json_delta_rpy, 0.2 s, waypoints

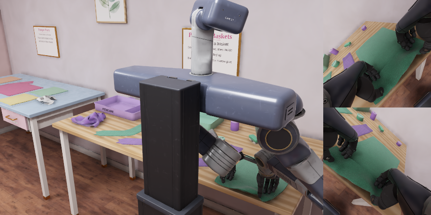R 369 -85 23, -9 4 -100, 98 16 -8, 27, tips 15 26 125, 21 68 125, 5 67 126, -13 68 121, -27 70 109. L 369 74 22, -9 -3 -100, -98 18 8, 26, tips 15 -26 124, 20 -67 126, 5 -68 125, -13 -68 122, -28 -70 109. Base. Camera -668 -458 751, 71 62 -32, 65 -76 -2

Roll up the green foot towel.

{"right": {"position": {"x": -5.0, "y": 0.0, "z": -0.5}, "rotation": {"roll": 0.0, "pitch": 0.1, "yaw": 0.0}, "grip": 0.27, "thumb": {"thumb_x": 0.0, "thumb_y": 0.2, "thumb_z": 0.0}, "index": {"index_x": -0.1, "index_y": 0.5, "index_z": 0.0}, "middle": {"middle_x": 0.1, "middle_y": 0.0, "middle_z": 0.1}, "little": {"little_x": -0.6, "little_y": -0.6, "little_z": 0.4}}, "left": {"position": {"x": -6.0, "y": -0.4, "z": -1.3}, "rotation": {"roll": 0.0, "pitch": 0.3, "yaw": 0.0}, "index": {"index_x": 1.0, "index_y": 0.0, "index_z": -1.0}, "middle": {"middle_x": -1.0, "middle_y": 0.0, "middle_z": 0.0}, "ring": {"ring_x": 0.0, "ring_y": 0.0, "ring_z": -1.0}, "little": {"little_x": 0.1, "little_y": 0.5, "little_z": -0.1}}, "base": {"forward": 0.0, "left": -0.1, "turn_left": 0.0}}
